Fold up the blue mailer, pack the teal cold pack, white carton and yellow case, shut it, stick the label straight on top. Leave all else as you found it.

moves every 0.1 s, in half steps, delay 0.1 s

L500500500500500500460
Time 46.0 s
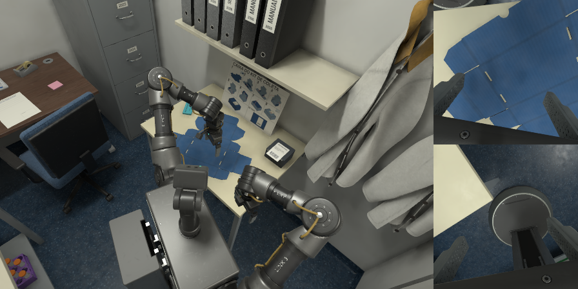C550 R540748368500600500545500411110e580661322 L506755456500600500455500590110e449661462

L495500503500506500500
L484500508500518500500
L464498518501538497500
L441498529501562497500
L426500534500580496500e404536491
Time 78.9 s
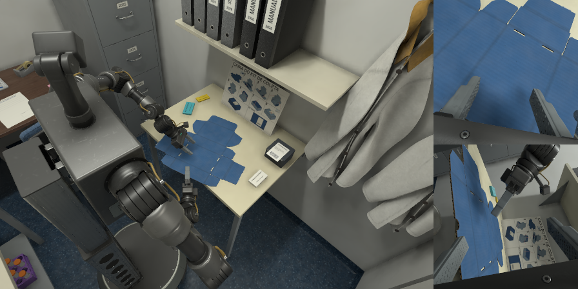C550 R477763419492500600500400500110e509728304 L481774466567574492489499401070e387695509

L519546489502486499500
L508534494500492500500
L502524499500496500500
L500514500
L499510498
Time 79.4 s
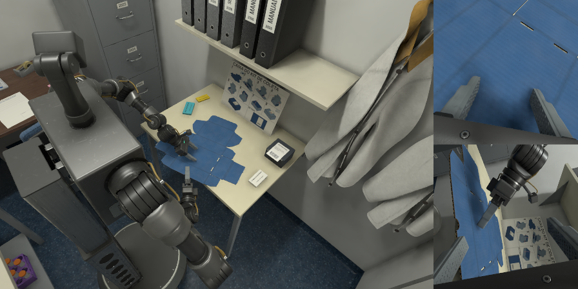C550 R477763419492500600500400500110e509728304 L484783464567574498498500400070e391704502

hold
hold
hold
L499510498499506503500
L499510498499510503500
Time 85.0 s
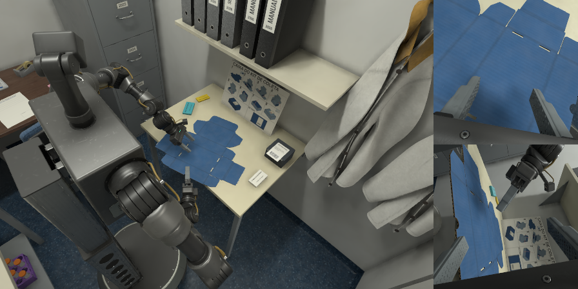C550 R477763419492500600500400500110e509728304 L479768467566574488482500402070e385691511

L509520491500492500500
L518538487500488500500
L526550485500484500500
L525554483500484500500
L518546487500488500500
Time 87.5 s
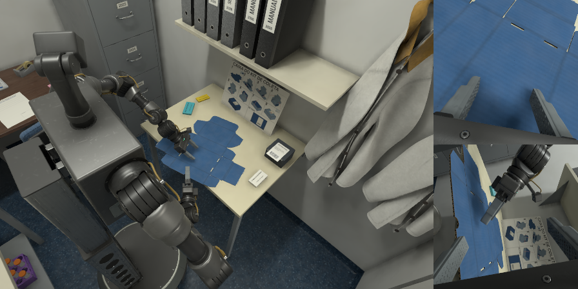C550 R477763419492500600500400500110e509729304 L483778464566574488483500402070e391699506

L475448517
L481466511
L492482506
hold
hold
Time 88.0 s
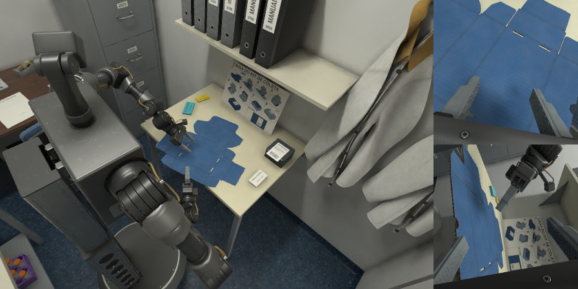C550 R477763419492500600500400500110e509728304 L479768467566574488482500402070e386691511

L500500500
hold
R500504500500500500460 L497498504494500501470
R500510500500500500460 L495496509483496502500
R502522499500498500460 L491490522467492505500
R504534500 L483484533446486509500
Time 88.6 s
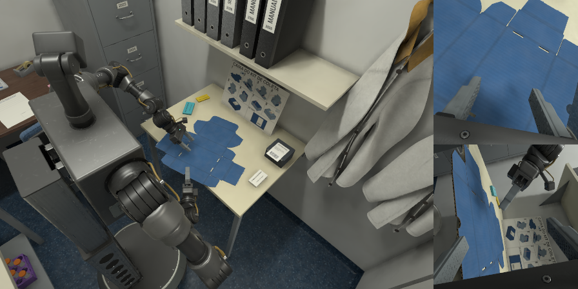C550 R477764419492500600500400500102e508729304 L478768468565574484484492402060e385690512

R507550501498498501460 L479480544431482509500
R507560501499496503460 L476478547423480511500
R510564502500496500460 L475478548421480512500
R509562505500496500500 L476476547419480513500
R506552508 L476476545419480511500
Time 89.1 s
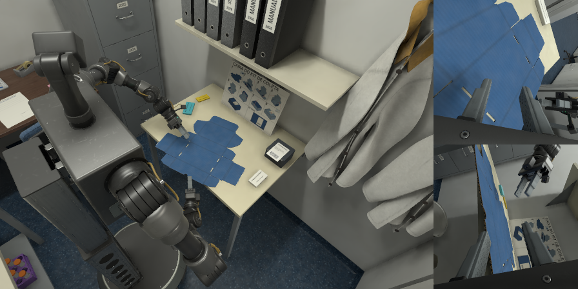C550 R479778420489500599500400500037e504732308 L472763479564560452503435424040e375687514

R502538517 L476476547419480511500
R499522525 L476478545420480510500
R498510532 L476476547420480510500
R497504535 L476478545420480510500
R497500535 L477478545419478511500
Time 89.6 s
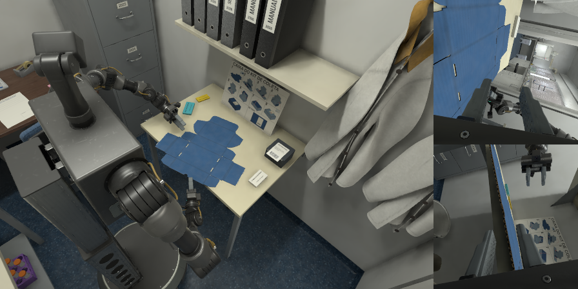C550 R479785425488500599500400500030e500736315 L466757492571524433520403487040e370694510

R495500531500498500500 L478478542421480512500
R495500527 L478478542423480511500
R497500521 L482482536435482508500
R500500513 L488488526455488504500
R500500509500500500470 L494492514474494502500
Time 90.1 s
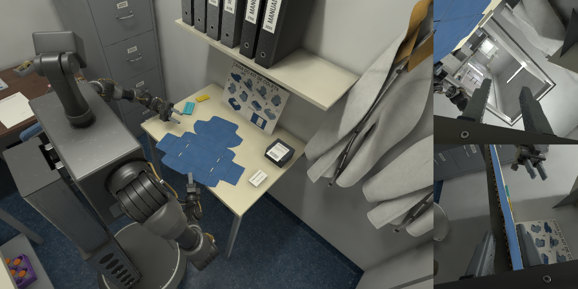C550 R479785432487500599500400500030e498737321 L461752502581490442526417550040e367707502

hold
hold
hold
hold
hold
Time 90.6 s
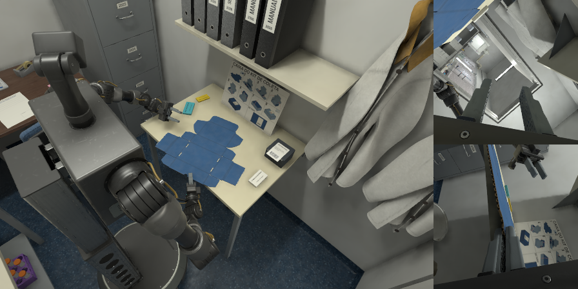C550 R479785433487500599500400500003e498737322 L460751504582486444525421556040e367710500

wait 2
R501480497495500503500 L502500499501498502500
R501456497487500506500
R502430499484500508500e564462471 L501502497501500502500
R502416499483498511500e567458474 L499504498
R504404500481498511500e569452477 L500504500
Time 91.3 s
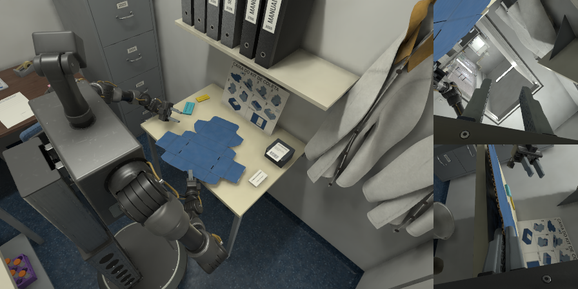C550 R479775433488508599504400509003e506733318 L461751503582488444526421556040e366710500

R508396503479498512500 L500504500
R509390505478496513500
R511388504476496514500 L500502500
R513386505475496512500 L500504500
R515390508475496512500e581420534
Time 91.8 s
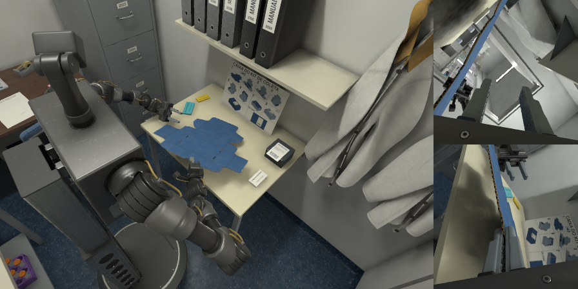C550 R481748434484527595515406529003e523720314 L460752504582488444526421556040e367710500

R517394512476496514500e586404549 L500504500
R517402512476496514500 L500504500
R515410513477496511500 L500504500
R514424511480496510500
R514436511484496508500 L500502500
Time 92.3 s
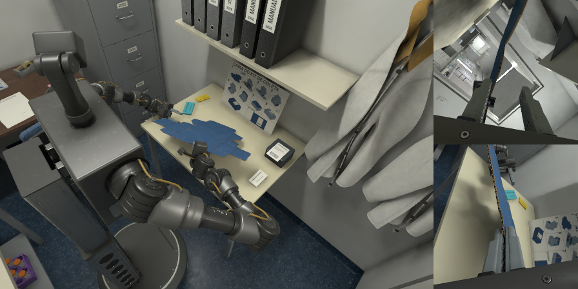C550 R485722436477545586524417550003e546691328 L461753504582488444526421556040e368710500

R512452510486498507500
R507472505
R503490501496500502500
R500498500
hold
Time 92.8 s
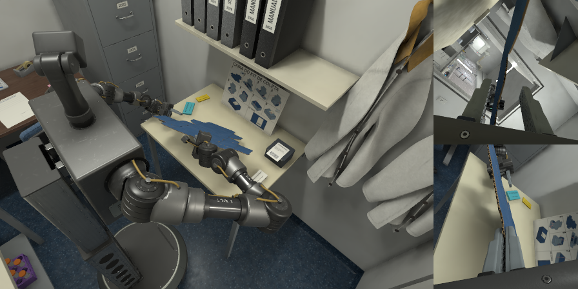C550 R487715437475550583527421556003e550679334 L461753504582488444526421556040e368710500

hold
hold
hold
L498500501
hold
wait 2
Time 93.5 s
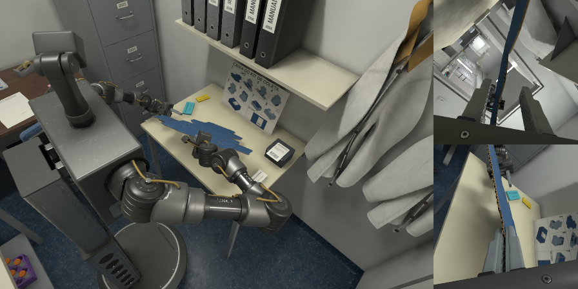C550 R487715437475550583527421556003e550679334 L460753504582488444526421556040e368710500

L510500493
L522500487
L543500479
L558500474
L571500467499502498500
L571500467
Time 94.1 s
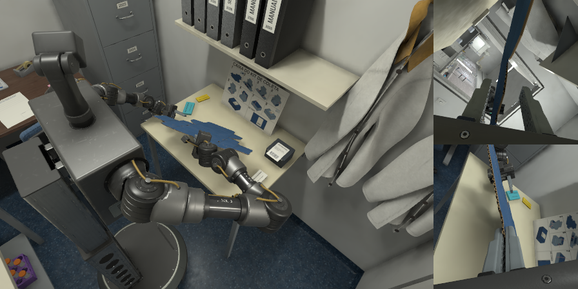C550 R487715437475550583527421556003e550679334 L468753500582487444526421556040e373712498

L571500467
L566500470
L551500477
L535498485
hold
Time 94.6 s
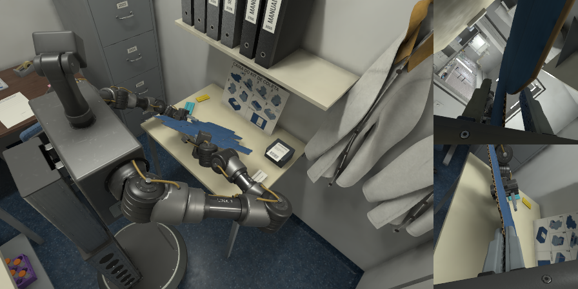C550 R487715437475550583527421556003e550679334 L485753492581487443526421556040e385715495

L504500498
hold
L499500498501500502460
hold
L501500497500500500500
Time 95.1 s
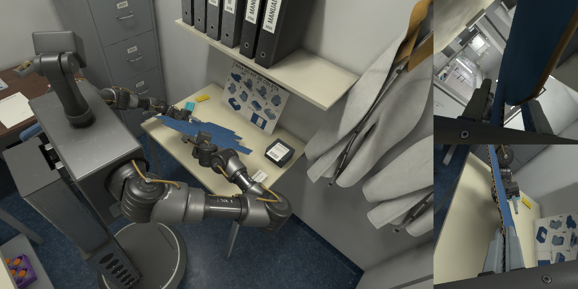C550 R487715437475550583527421556003e550679334 L487753491581487443526421556040e387715495

L502500499
hold
hold
hold
hold
R497504499495500503500 L501498502511500495500
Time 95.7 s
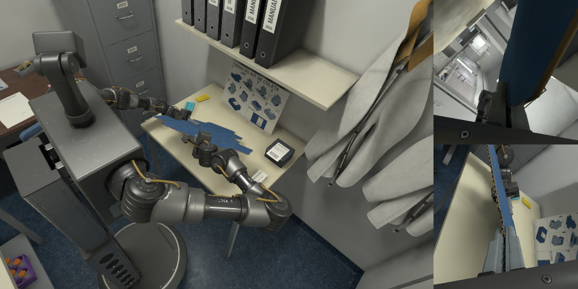C550 R487715437475550583526421556003e550679334 L487753491581487443526421556003e387715495

R496510497491500504500 L503496505523500489500
R496518497487500506500 L504494507535498485500
R498524496484500508500 L504494509539498483500
R497528495482500509500 L503496505541498480500
R497534495479500508500e503480525 L504496503547500477500
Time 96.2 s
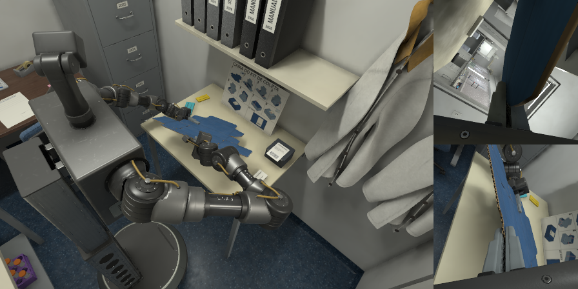C550 R487718436473556579529427562003e550677336 L487753493580491441518409538003e387712497

R496540495478500509500e502484528 L503498501551500477500
R498544496477500511500e498490528 L502500499555500475500
R496550495476500510500e496498529 L500502496556500473500
R496552497476500510500e495500531 L498502492557500472500
R497558499474500511500 L497504488557500472500
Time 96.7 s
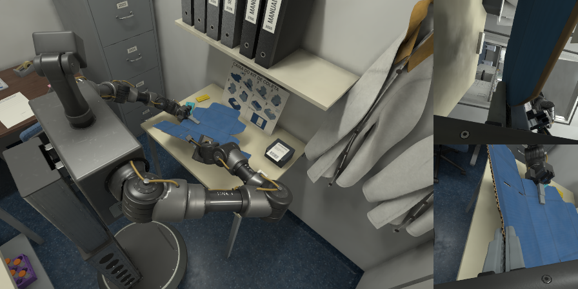C550 R486729435467567566535444575003e550675342 L487753493580502440495401491003e385706502

R497560499475500512500 L495508485558500474500
R498562501475500512500 L493512481560500473500
R498564501476500510500 L491514478561500470500
R499566503476500510500 L489518474559500471500
R499566503476502510500 L489520472557500472500
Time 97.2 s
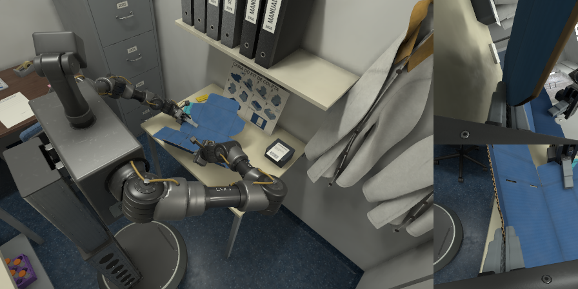C550 R486743434460575552539462584003e548678348 L486755490582512444476419447003e380703505

R499566503476502510500 L488522470557500474500
R500564504478502509500e481518538 L488526470553500476500
R500562504480502510500e481518538 L488530470551500477500
R500560504481502507500 L488532470548502479500
R500558504481500507500 L488532470545502478500
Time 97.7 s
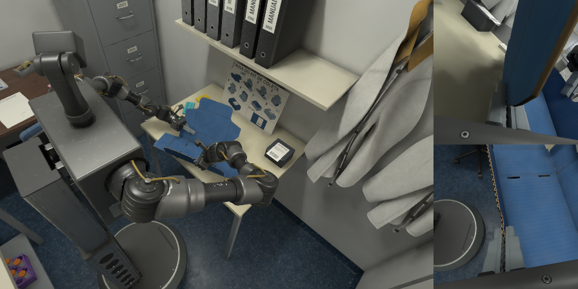C550 R486759435453580536541484590003e544683357 L483762484585519452462460417003e376702506

R501552506483500506500 L489530474539500481500
R500548504485500505500 L490530476537500484500
R500540504488502503533 L492526479530500488500
R501524502 L496516487519500493500
R501508502 L499506494
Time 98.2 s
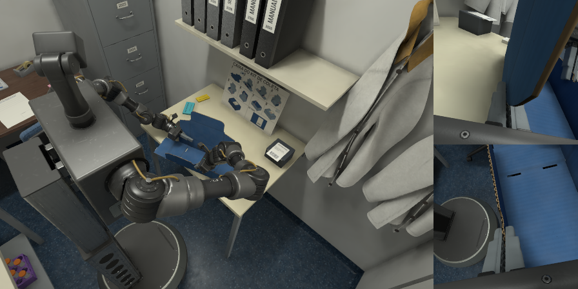C550 R486772436448582525542499591003e539688365 L480769478589520458458497409003e374706503

hold
R501500502500500500500
R501500502
R502500504
R509496518
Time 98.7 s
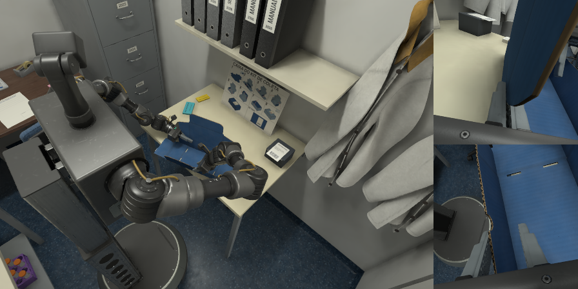C550 R486773436448582524542500591036e538688366 L480770477589520460459500409003e374707503

R514494533502500499500
R518494540509500496500 L499504498500502500500
R518496540514500493500
R519502539518502491500
R518508540518502491500
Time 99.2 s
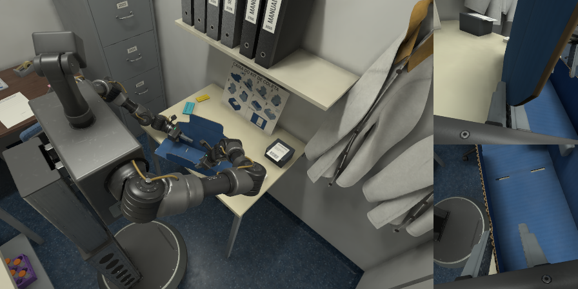C550 R489772442449582527542495591036e537688369 L480770477589521460459501409003e374706503

R517516539516502492500
R515522535512500497500
R511526528508500498500
R511526522
R509528518
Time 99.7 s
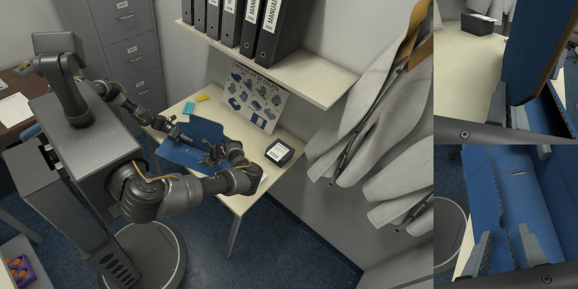C550 R493775450452580536541484590037e535690371 L480770478590521461460502408003e374707503

hold
R504516509
R500502500502502495500
R492490484496502497500
R483480466490502503500e517482485
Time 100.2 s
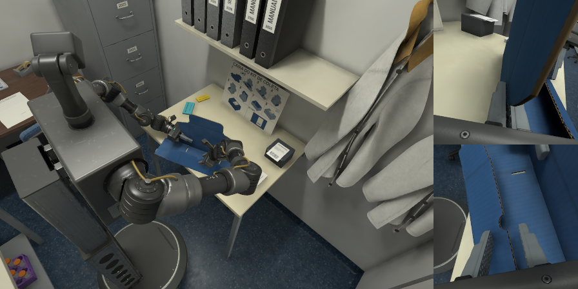C550 R492775450452581535541485590036e535690371 L480770478590521461460502408003e374707503

R478482451482502509500
R479492448478500511500
R488500466486500507500
hold
R498502496498500501500
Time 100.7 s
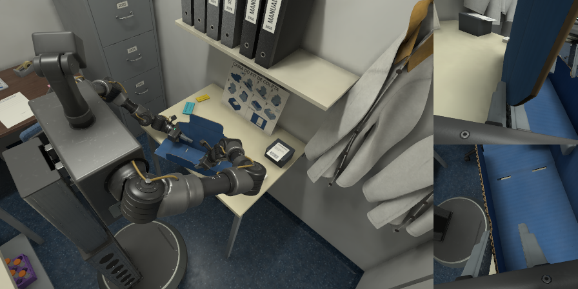C550 R488772440448582525542500591036e537687369 L480770477589520460459501409003e374707503

hold
R500500500
R500500500500500500530
R507490496
R514474488
R539456479
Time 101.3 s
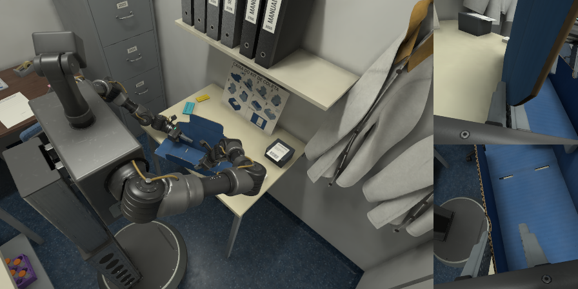C550 R488772440448582524542500591044e538687368 L480770477589520459458500409003e374706503

R563444469
R595450467
R616472470500498500500
R631492480501502502500
R632502493503508505500
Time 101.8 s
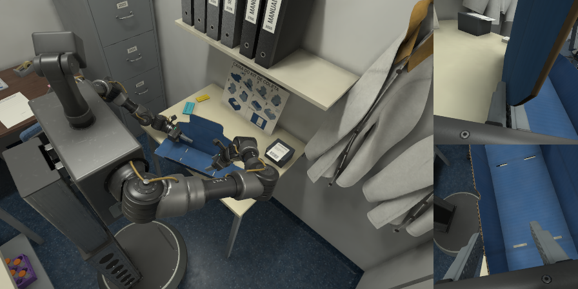C550 R510761432448582524542500591066e546676358 L480770477589521459458500409003e374706503

R622516516508520512500
R609532545515532522500
R575544561516536523500
R536548569512530521500
R491548567508520512500
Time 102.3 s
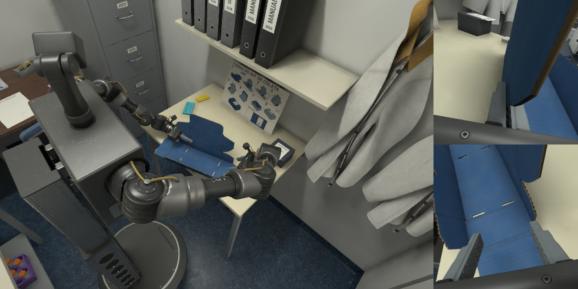C550 R536766438444572541558499581066e542682364 L480770477589521459458500409003e374706503

R454548560504510505500
R445538547
R458528532
R475516503
R482508469
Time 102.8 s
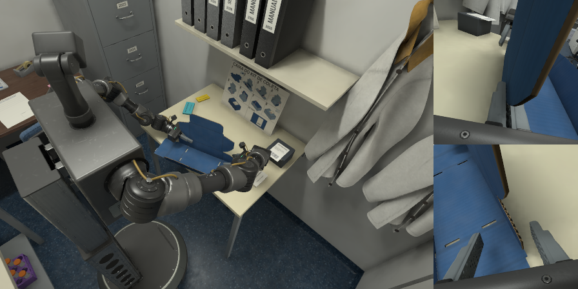C550 R528776452444567549565500576066e531693374 L480770477589520459458500409003e374706503

R481502447
R471498445e540504414
R456498457
R444498472
R433500491
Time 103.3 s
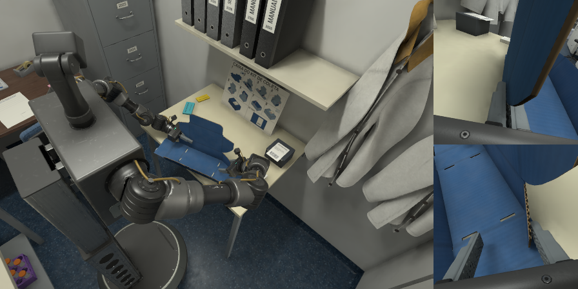C550 R520777441445567549566500575066e539695355 L480770476588520458457500410003e375706503

R431500509
R441500525
R451500535
R465500542
R476500545
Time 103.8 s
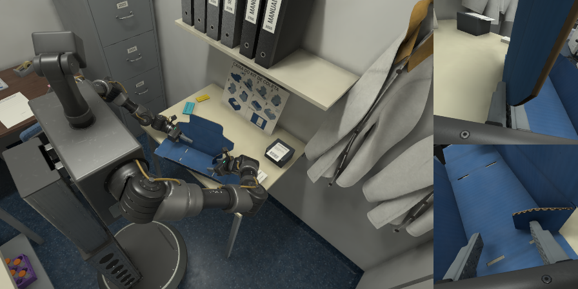C550 R507777444444567549566500575066e537698356 L480770477589520459458500409003e374706503

R490500543
R497500535
R502500521
R500500504
R504500480
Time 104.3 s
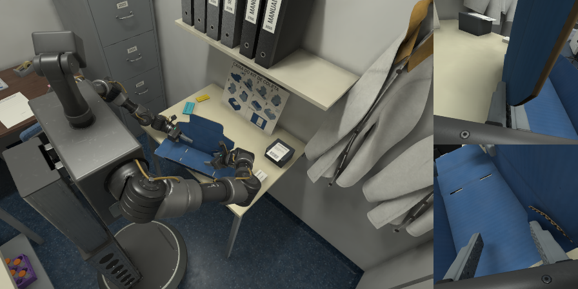C550 R504777453444567549566500575065e533698364 L480770477589520460459500409003e374706503

R510500453
R535502436
R565500437
R572498451501498502500
R557494467500492500500
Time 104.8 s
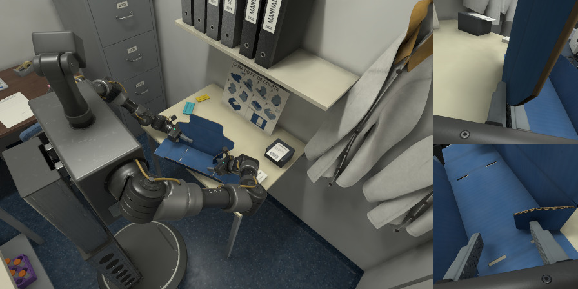C550 R510777442444567549566500575066e538697354 L480770477589520459458500409003e374706503

R557490470498484501500
R575484458498474501500
R578480442500472500500
R558480427500476500500
R517490407500484500500e532472442
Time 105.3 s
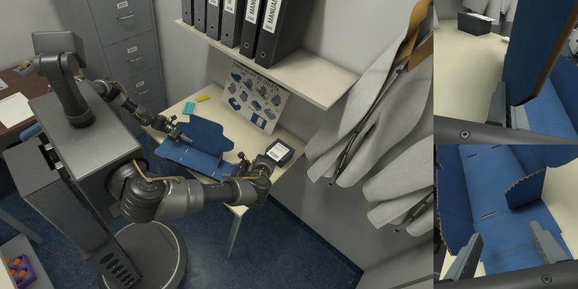C550 R528773431437567540553500585066e541689359 L480770477589520459458500409003e374706503

R478498393
R448504390
R437506404
R431512436
R429518477
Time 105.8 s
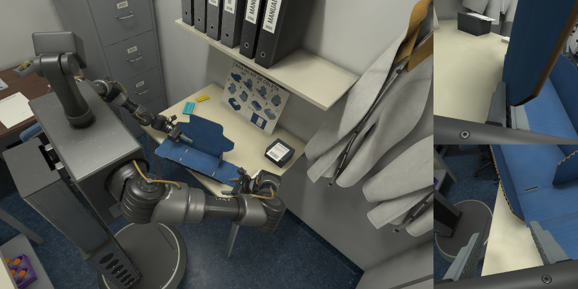C550 R522773406435567535547500588066e548686334 L480770477589521459458500409003e374706503

R440518505
R455514513
R478508518
R494504523
R510502533
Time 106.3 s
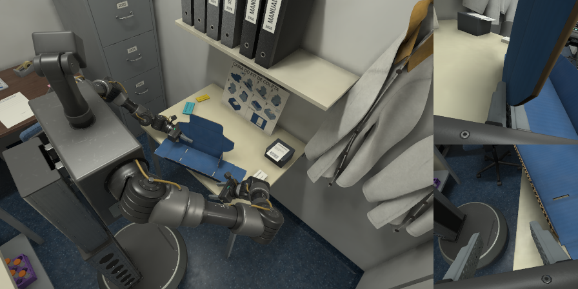C550 R509776405435567535547500588066e546691330 L480770477589520459458500409003e374706503

R521502539
R523502547
R517500556
R500496564
R483496569
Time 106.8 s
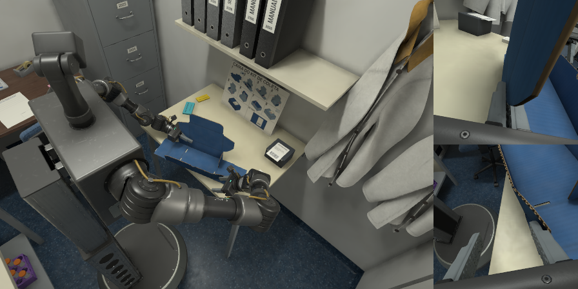C550 R513777415434567535547500588065e544691341 L480770477589520459459500409003e374707503

R470496562
R464498549
R461500535500500500500e491504527
R459504525500500500460
R466504517500500500460
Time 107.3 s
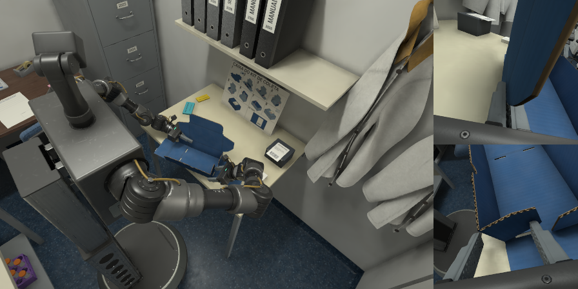C550 R506776429434567535547500588066e541693352 L480770477589520459458500409003e374706503

R479506508500500500460
R487504504500500500463
R490504503500500500490
R492502502500500500482
hold
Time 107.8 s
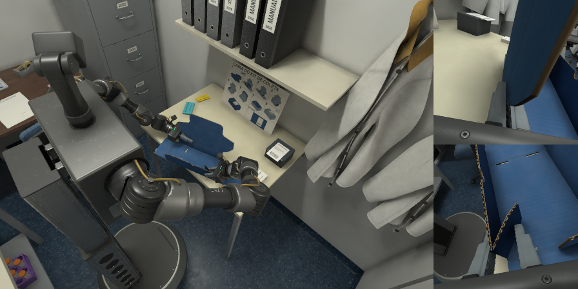C550 R500777431434567535547500588019e540695354 L480770477589521459458500409003e374706503

hold
hold
hold
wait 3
R501500502500500500540
R507498501500500500540
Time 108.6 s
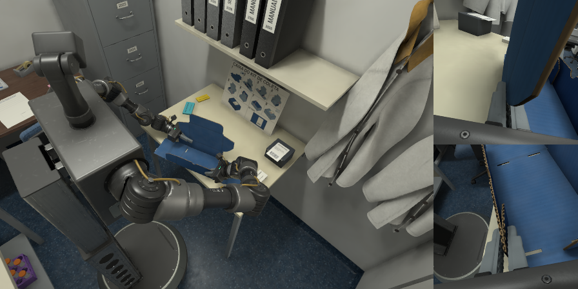C550 R500777431434567535547500588008e540695354 L480770477589521459458500409003e374706503

R513496500500500500540
R516496497500500500540
R521494492500500500540
R553486476500500500529
R583478464
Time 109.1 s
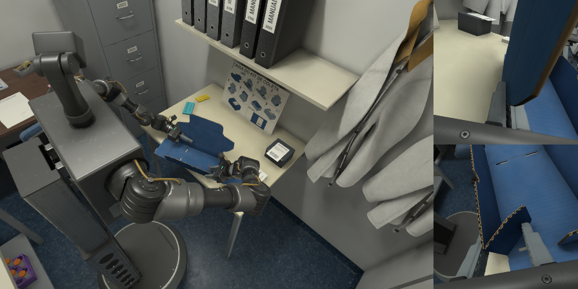C550 R504776430434567535547500588059e541692353 L480770477589520459458500409003e374706503

R568482471
R527492487
hold
hold
hold
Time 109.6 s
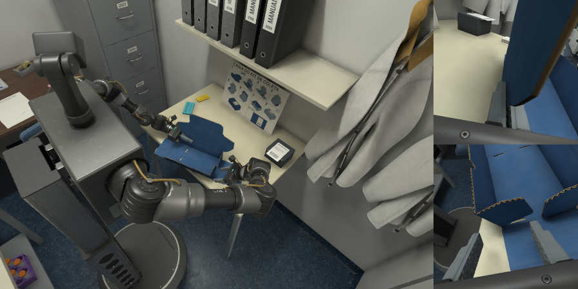C550 R515773425434567535547500588066e544689350 L480770477589520459458500409003e374706503

hold
R500500500500502500482
R504494503499510498500
R508486503496522495500
R519470502491544491500
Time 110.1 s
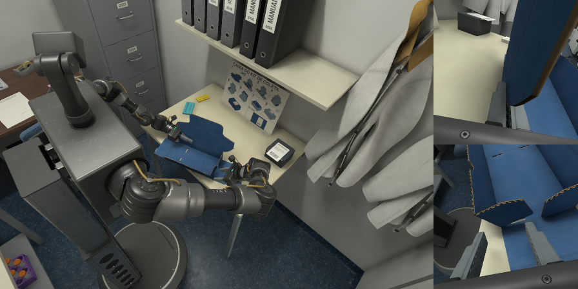C550 R515772426436567536549500587048e544689349 L480770477589520459458500409003e374706503

R526456503488562490500
R525454506488576490500e510498408
R514462511491580491500e502504432
R495476513493582495500
R481488516494584496500
